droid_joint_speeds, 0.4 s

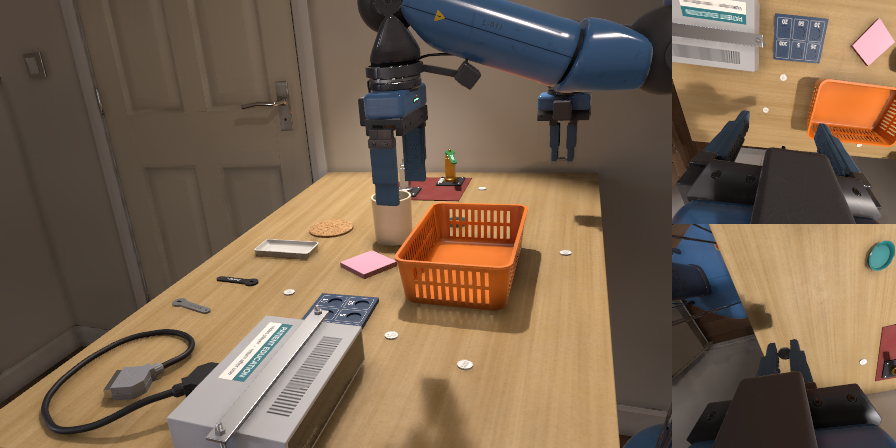R joints -7 -8 109 0 -101 -83, 384 -178 133, 0 0 -100, 100 0 0, 19. L joints 18 21 92 0 -112 -18, 528 358 231, 0 0 -100, 0 -100 0, 94. Torso joints 831. Base. Camera 272 1024 443, 45 -83 -34, -89 -44 -10

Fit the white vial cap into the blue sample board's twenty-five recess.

[-0.02, 0.02, -0.03, -0.01, 0.00, 0.02, 0.98, 0.01, 0.02, -0.05, 0.00, 0.02, -0.01, 0.00, 0.000, 0.017, 0.010, 0.046]
